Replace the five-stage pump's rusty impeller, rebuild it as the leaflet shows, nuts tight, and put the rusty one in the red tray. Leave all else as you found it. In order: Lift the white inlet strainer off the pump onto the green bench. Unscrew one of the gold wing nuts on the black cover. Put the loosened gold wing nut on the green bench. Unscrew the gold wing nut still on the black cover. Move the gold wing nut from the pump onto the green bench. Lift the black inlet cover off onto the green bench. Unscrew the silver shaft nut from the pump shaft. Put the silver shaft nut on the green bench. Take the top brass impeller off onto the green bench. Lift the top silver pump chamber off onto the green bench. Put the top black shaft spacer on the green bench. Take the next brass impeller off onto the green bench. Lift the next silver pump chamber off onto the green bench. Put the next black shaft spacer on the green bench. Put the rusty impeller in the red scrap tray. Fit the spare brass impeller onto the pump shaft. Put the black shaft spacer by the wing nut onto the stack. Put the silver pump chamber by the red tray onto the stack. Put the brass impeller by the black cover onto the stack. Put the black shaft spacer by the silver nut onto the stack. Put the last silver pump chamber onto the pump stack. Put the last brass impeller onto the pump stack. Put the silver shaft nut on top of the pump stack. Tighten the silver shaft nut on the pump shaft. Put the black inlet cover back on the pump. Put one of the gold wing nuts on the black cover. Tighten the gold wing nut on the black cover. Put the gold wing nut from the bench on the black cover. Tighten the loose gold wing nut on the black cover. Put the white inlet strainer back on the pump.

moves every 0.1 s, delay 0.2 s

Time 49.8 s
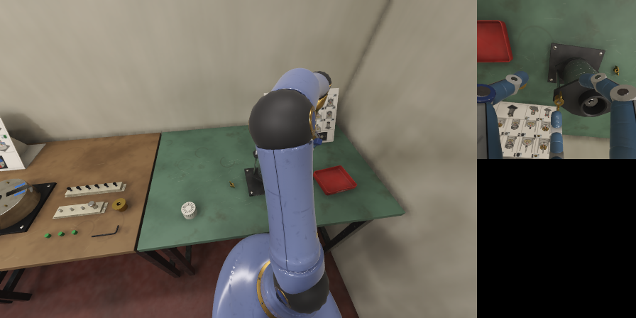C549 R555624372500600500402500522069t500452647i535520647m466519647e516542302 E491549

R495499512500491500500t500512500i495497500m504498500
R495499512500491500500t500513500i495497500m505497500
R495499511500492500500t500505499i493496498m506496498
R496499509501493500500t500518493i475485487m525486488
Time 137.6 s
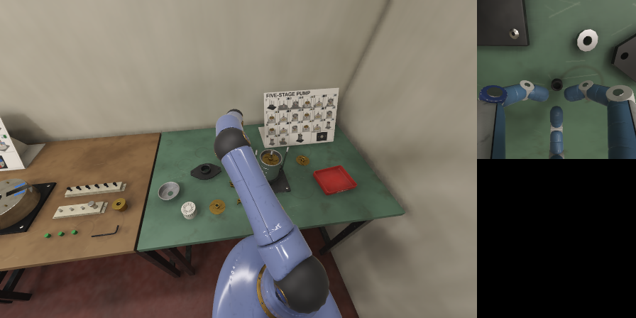C549 R497673407500600501407500536025t500479632i518510632m482510632e496581331 E491549

R516448487
R519449486
R519450485
R520450485e509474482
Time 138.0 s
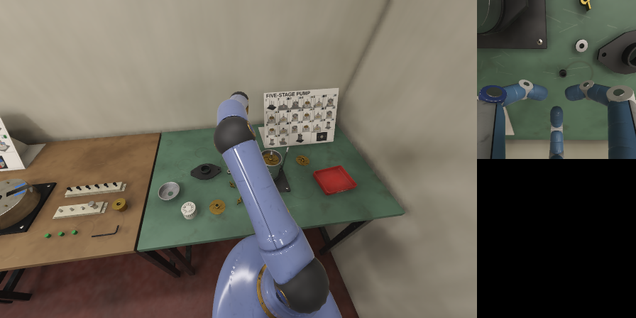C549 R503652402500600501407500536026t500478633i518511633m482511632e499567323 E491549

R522451484e509475481
R524454482e512475481
R528461478e514475479
R532469475e515477478
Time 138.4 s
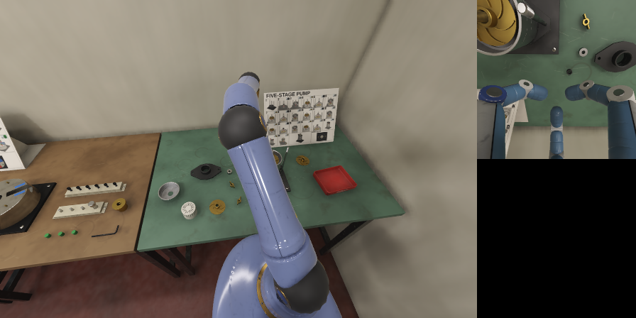C549 R511634396500600501407500536026t500478633i518511633m482511632e502558317 E491549

R537481472e516478477
R540492470e516480478
R536503473
R529512478
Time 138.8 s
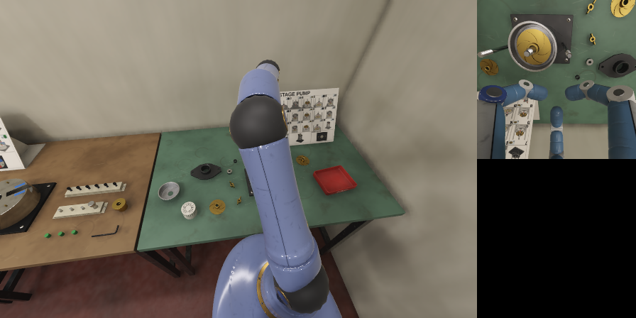C549 R525623386500600501407500536026t500478633i518511633m482511632e509548307 E491549

R519527486
R511540492
R504544496
R501540499
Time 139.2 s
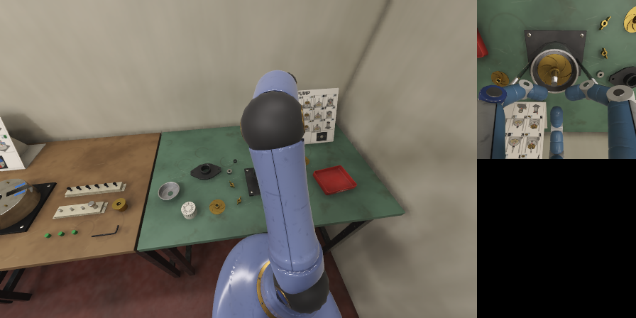C549 R535630378500600500407500536026t500478633i518511633m482511632e513543303 E491549

R500530500e493509511
R500521500
R500511499
R500504499
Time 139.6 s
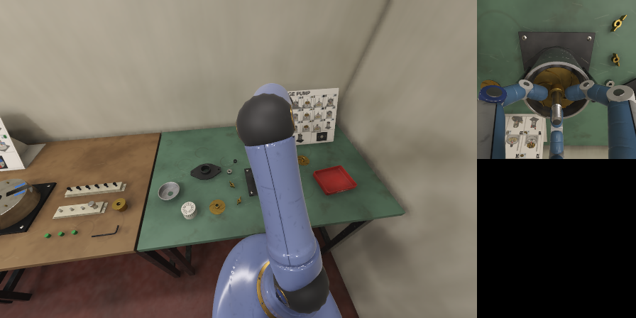C549 R536647377500600500407500536026t500478633i518511633m482511632e511548308 E491549

Ri501500500m499500500
hold
Rt500502501i498498500m502499500
Rt500508501i493496501m507496501
Rt500502500i497498499m503498499
R500502500t500507496i490494493m510494493
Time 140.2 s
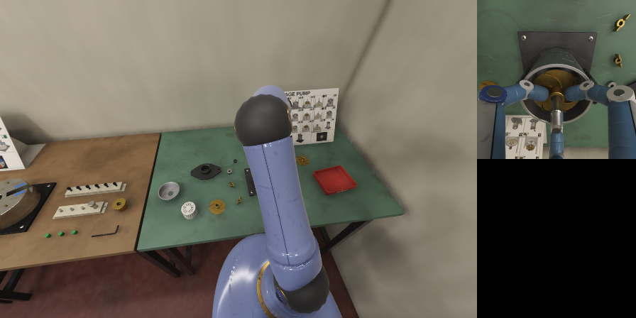C549 R536647377501600500407501536025t500480632i518511632m482511632e511548309 E491549

Rt500512490i484490485m517490485
Rt500514490i482489484m519489484
Rt500513491
R500499500i482489485m518489485
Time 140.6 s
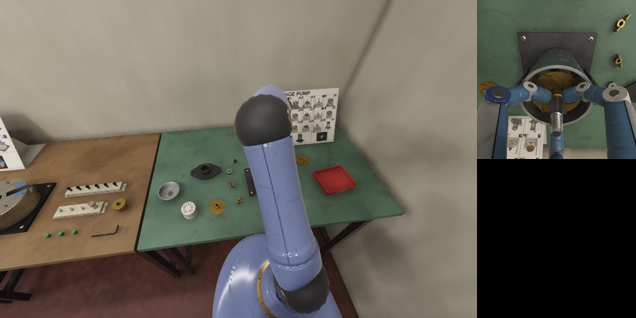C549 R536647377500600500407500536016t500484631i514508631m486509631e511548309 E491549

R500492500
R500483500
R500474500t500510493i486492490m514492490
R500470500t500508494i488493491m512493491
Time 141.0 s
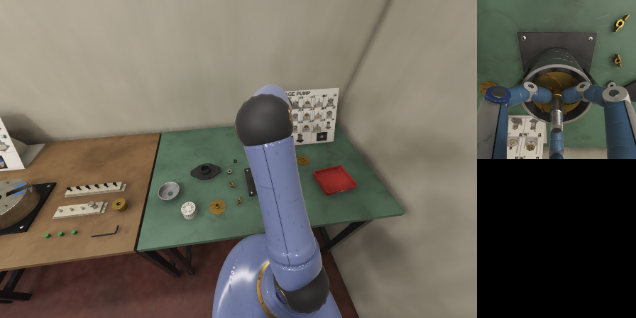C549 R536646377500600500407500536016t500484631i514508631m486508631e511548308 E491549

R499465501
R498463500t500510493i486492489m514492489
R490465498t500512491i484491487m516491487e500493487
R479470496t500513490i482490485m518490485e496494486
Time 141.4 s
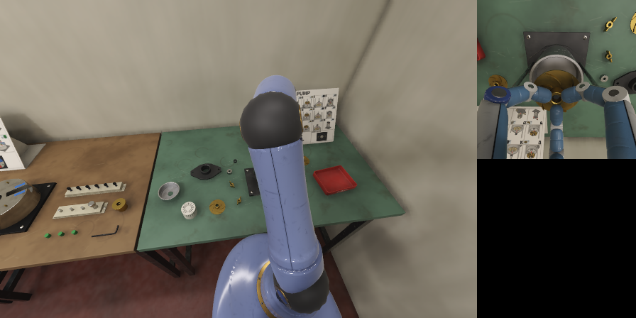C549 R536632377500600500407500536016t500484631i514508631m486508631e513544304 E491549

R464482493e492495485
R454492491e489496485
R447500489
R446504489
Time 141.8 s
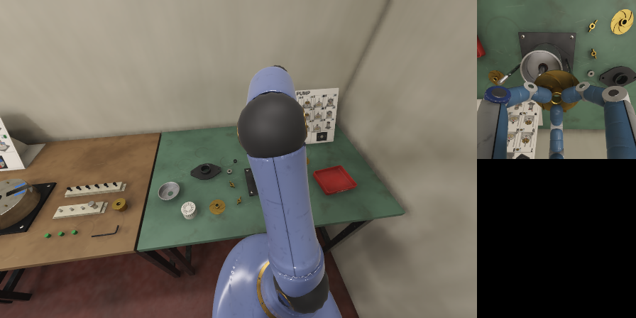C549 R522622375501600500407500536016t500484631i514508631m486508631e511541296 E491549

R447509489
R448514489
R450521489
R452526490e477509498
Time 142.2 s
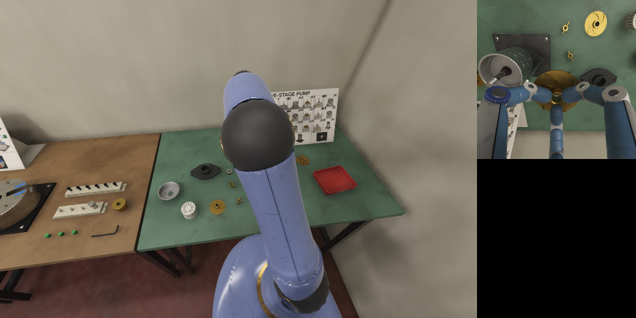C549 R503625371501600500407501536016t500484631i514508631m486508631e506541292 E491549

R455530491e475511500
R457532491e476513502
R458534491e477514503
R459535491e476516503
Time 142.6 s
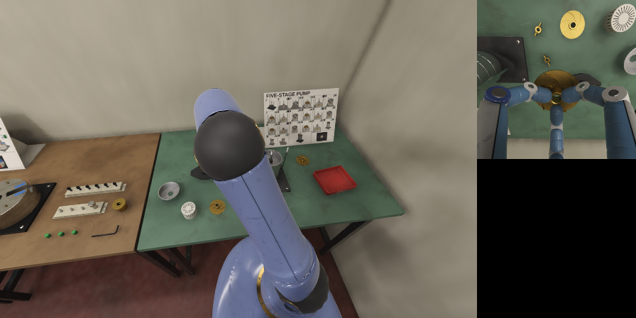C549 R481638366501600500407501536016t500484631i514508631m486508631e495546292 E491549

R459535491e475518503
R459535491e475520503
R461537492e476522504
R465541493e476524506
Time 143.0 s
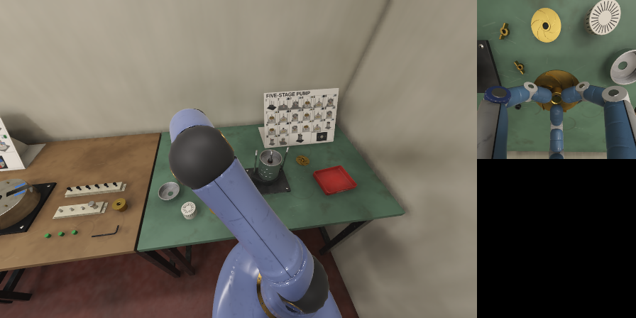C549 R463653363501600500407501536016t500484631i514508631m486508631e484554293 E491549

R474546495e479525508
R484549497e482526510
R494546499e487523511
R499540500e490520511
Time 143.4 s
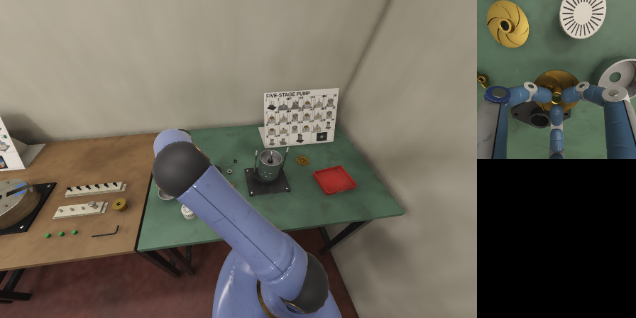C549 R452670360501600500407501536016t500484631i514508631m486508631e477562295 E491549

R501531501
R501521501
R501510500
hold
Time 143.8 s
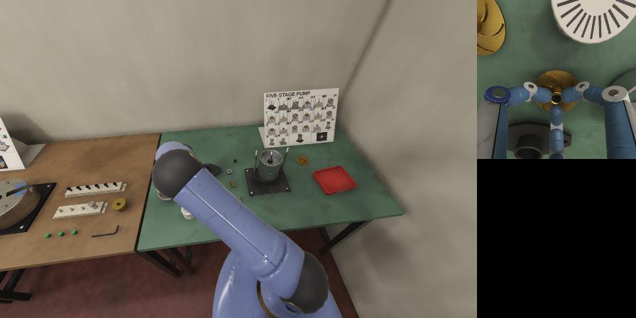C549 R451685360501600500407501536016t500484631i514508631m486508631e472571300 E491549

hold
Rt500507496i490495494m510494494
Rt500500501i499500500m501500500
Rt500499500i501500500m499500500
Rt500498500i502501500m498501500
Rt500497500m498501500
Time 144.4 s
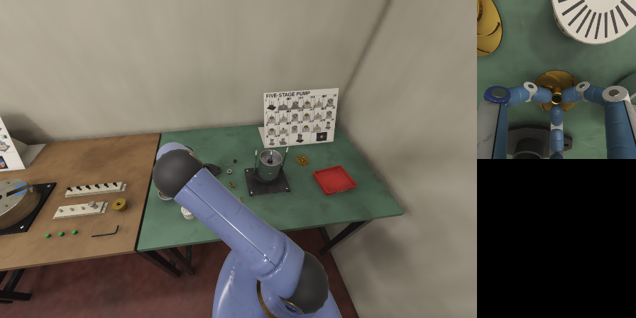C549 R451686360500600500407500536016t500484631i514508631m485509631e471572301 E491549

R501499500t500497500i503502500m497502500
R501485500t500491501i508505501m492505501
R501471500t500486503i512507503m487507504
R506458501t500485507i515509509m484509510
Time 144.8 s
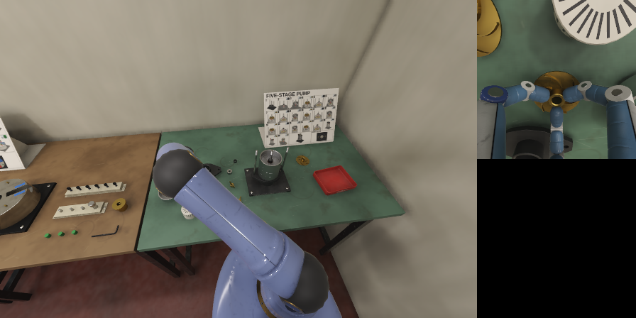C549 R451686360500600500407500536023t500481631i517509631m483510631e471572300 E491549

R514450503t500484513i515509514m484509514
R524450505t500484512i517510512m484509511e520472489
R533455507t500483507i516509506m485509505
R538458508t500484502i516509502m485508502
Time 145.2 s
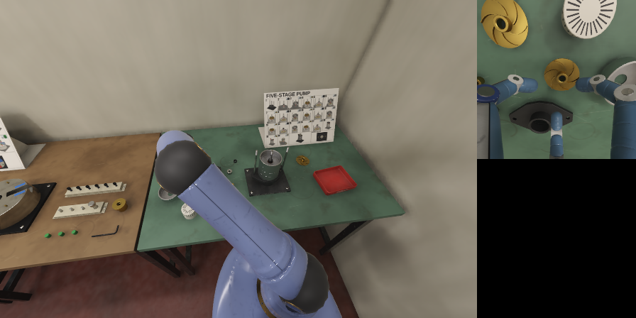C549 R456666361500600500407500536070t500458644i537522645m461523645e479559295 E491549

R541460509t500485500i512507500m488507500
R542460509t500489500m493504500
R542461509
R542461509e523484495
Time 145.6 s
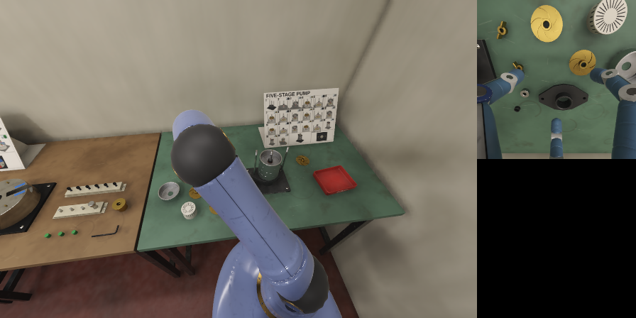C549 R473649364500600500407500536106t500439647i553530647m446531647e490549293 E491549

R543462509e522486496
R544465509e522488498
R547468510e522491500
R550474511e520493503
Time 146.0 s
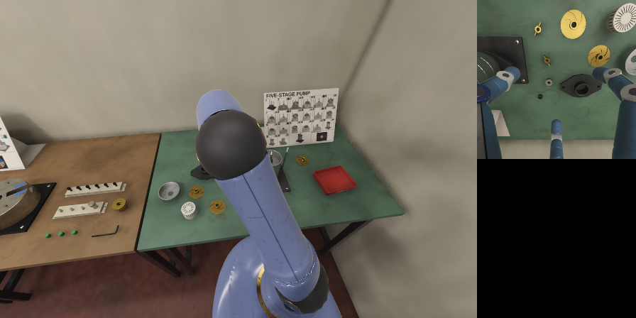C549 R488635368500600500407500536109t500437647i554531646m446531647e498544292 E491549

R553480511e518495506
R555488512e515498510
R556494512e514501512
R555499511e513503515
